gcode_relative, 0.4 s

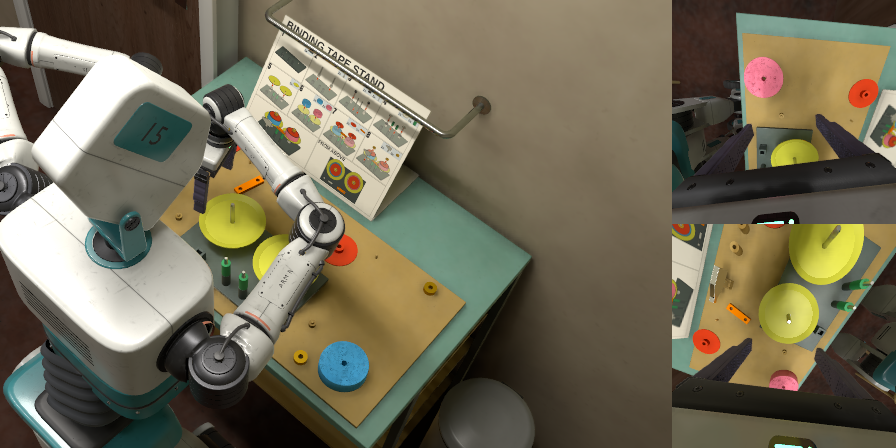R 406 140 168, -3 9 -100, -94 -33 0, 117. L 368 254 166, 3 -9 -100, 97 24 1, 116. Base. Camera -330 -642 1574, 49 31 -82, 65 -75 11

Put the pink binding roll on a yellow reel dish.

T1 G91 G1 X-10.2 Y-74.7 Z2.9 A-0.9 B-0.6 C1.9 S116.8
T2 G91 G1 X-6.4 Y8.8 Z-9.8 A0.6 B0.2 C-2.3 S116.1
